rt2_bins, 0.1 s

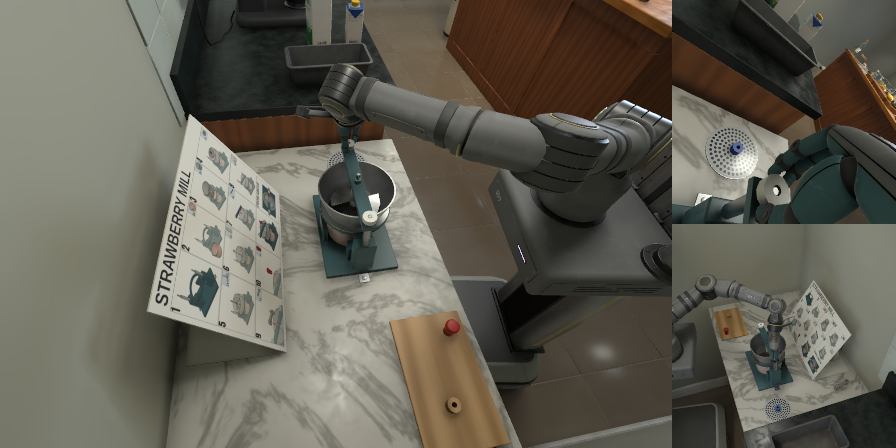R 526 -125 193, 0 0 -100, -33 -94 0, 23, tips 12 20 104, 21 55 106, 5 55 105. Base. Camera 566 455 666, -2 -60 -80, -100 0 3

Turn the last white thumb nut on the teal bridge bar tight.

0 129 128 128 128 126 148 173 128 128 128 128 129 128 128 129 128 128 128 128
